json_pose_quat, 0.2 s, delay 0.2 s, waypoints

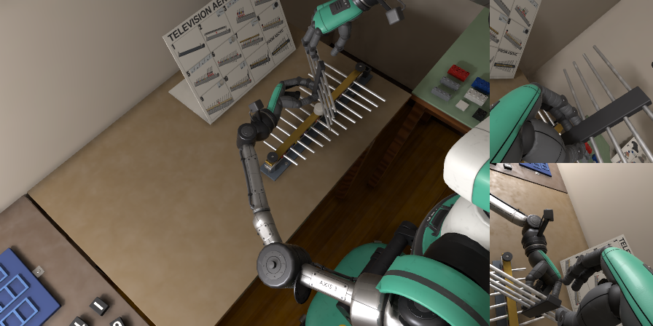R 540 -135 1137, 0 0 -100, 66 75 0, 30, tips 15 24 124, 24 69 125, 6 69 125, -10 41 66, -21 39 60. L 545 -129 995, -63 -77 1, -77 63 0, 18, tips 15 -29 124, 24 -62 125, 7 -63 125, -10 -43 56, -22 -42 51. Base. Camera 232 502 1835, 32 -37 -87, -75 -66 0
{"right": {"position": [0.540, -0.135, 1.137], "rotation": [0.000, -0.353, -0.936, -0.002], "gripper": 0.030, "thumb": [0.015, 0.024, 0.124], "index": [0.024, 0.069, 0.125], "middle": [0.006, 0.069, 0.125], "ring": [-0.010, 0.041, 0.066], "little": [-0.021, 0.039, 0.060]}, "left": {"position": [0.545, -0.129, 0.995], "rotation": [0.641, 0.302, -0.637, 0.303], "gripper": 0.018, "thumb": [0.015, -0.029, 0.124], "index": [0.024, -0.062, 0.125], "middle": [0.007, -0.063, 0.125], "ring": [-0.010, -0.043, 0.056], "little": [-0.022, -0.042, 0.051]}, "base": [0.000, 0.000, 0.000]}

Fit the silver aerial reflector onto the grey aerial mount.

{"right": {"position": [0.537, -0.135, 1.108], "rotation": [0.001, -0.356, -0.934, -0.002], "thumb": [0.015, 0.024, 0.125], "index": [0.024, 0.070, 0.125], "ring": [-0.010, 0.041, 0.065]}, "left": {"rotation": [0.641, 0.303, -0.637, 0.303], "gripper": 0.004, "thumb": [0.018, -0.054, 0.115], "index": [0.022, -0.049, 0.121], "middle": [0.006, -0.051, 0.121], "little": [-0.021, -0.041, 0.051]}, "base": [0.000, 0.000, 0.001]}
